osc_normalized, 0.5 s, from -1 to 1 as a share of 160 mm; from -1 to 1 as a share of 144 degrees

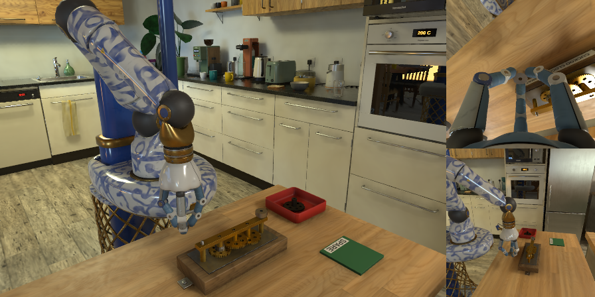R 394 -123 912, 0 0 -100, 91 42 0, 20, tips 0 -17 147, 15 9 147, -17 10 146. Base. Camera 932 -462 1288, -72 62 -31, 65 76 -2

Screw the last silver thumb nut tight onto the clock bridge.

[0.133, -0.028, 0.237, 0.000, 0.001, 0.374, 0.93, 0.000, 0.010, -0.004, -0.006, -0.006, 0.000, 0.009, -0.012, -0.003, 0.000, 0.000, 0.000]
